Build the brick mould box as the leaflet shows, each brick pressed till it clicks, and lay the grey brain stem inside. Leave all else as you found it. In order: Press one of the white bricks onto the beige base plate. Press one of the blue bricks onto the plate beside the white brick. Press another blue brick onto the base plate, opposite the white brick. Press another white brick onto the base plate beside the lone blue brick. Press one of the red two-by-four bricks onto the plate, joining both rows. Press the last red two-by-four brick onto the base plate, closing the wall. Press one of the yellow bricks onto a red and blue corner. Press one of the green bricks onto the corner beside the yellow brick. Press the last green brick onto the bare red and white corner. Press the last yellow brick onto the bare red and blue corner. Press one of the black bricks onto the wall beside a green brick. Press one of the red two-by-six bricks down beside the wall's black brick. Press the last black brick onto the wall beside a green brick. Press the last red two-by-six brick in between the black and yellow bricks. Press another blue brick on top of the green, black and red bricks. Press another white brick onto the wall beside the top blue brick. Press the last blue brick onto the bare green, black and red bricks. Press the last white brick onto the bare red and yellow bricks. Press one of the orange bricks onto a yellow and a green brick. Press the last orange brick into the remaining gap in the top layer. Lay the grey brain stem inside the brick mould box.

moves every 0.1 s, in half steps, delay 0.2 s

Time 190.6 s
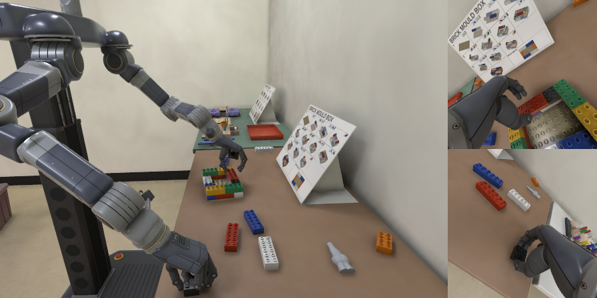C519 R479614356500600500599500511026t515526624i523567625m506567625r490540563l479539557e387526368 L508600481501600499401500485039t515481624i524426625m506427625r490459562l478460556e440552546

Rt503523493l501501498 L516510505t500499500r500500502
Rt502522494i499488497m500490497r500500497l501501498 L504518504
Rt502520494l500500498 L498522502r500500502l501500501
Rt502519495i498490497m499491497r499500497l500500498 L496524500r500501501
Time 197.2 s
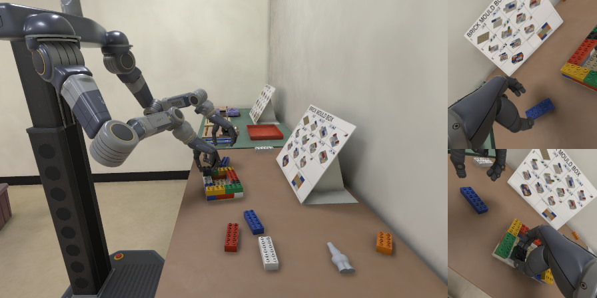C519 R480603483499600499599501512027t514525624i524566625m507567625r490543556l478542551e429549404 L496592534500600500402500518058t515490624i524417625m506417625r490460566l478461560e407560582

R498516502
R498510502
R498506502
R496508500t503514496m499493497
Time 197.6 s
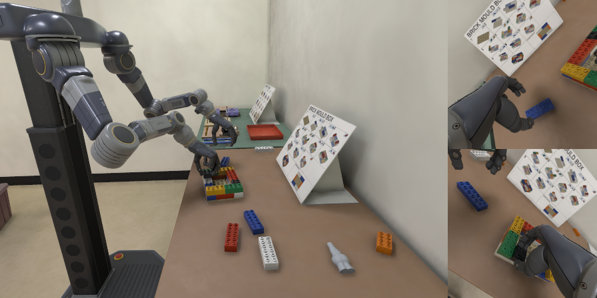C519 R480606483499600499599501511027t514525624i524566625m507567625r490543556l478542551e428551406 L496592534500600500402500518058t515490624i524417625m506417625r490460566l478461560e407560582

R496506500
hold
Rt503517496i498491498m499492497
Rt504520495i498490498m499491497
Rt504521494i498490497m499490497
Rt505531489i498484495m500485494
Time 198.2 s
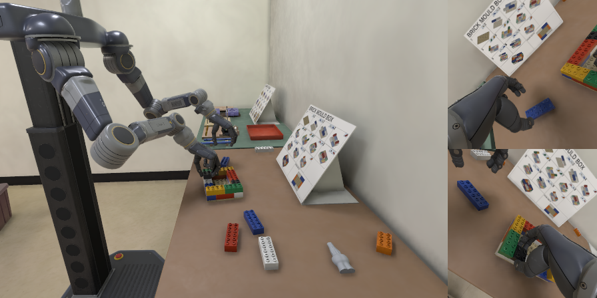C519 R480607484500600499599501511027t514525624i524566625m506567625r490543556l478542551e428551406 L496592534500600500402500518058t515490624i524417625m506417625r490460566l478461560e407560582

R498502498t505533487i498483494
Rt505534487i498482494m499483493
hold
R498506500
R498512498t506534487
R498518498500502500500
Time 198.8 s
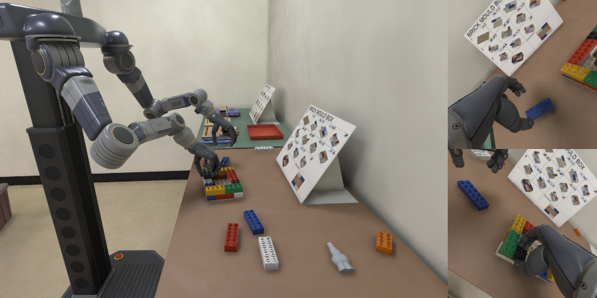C519 R480607484500600499599501511026t514526624i524566625m505566625r490543556l478542551e428551406 L496592534500600500402500518058t515490624i524417625m506417625r490460566l478461560e407560582

R498520498
R498516498
hold
R498514498t505534487m500484494
